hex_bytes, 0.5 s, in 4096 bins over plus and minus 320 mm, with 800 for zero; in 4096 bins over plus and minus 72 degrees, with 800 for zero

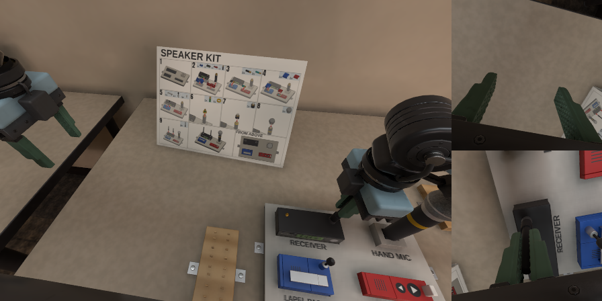R 240 369 169, 0 100 0, -10 0 -100, 9. L -319 271 252, 0 100 0, 13 0 99, 69. Base. Camera 483, 0 75 66, 100 0 0

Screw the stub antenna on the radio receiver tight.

8038008007FE7FC4C2C928008008008008008005EF800800800
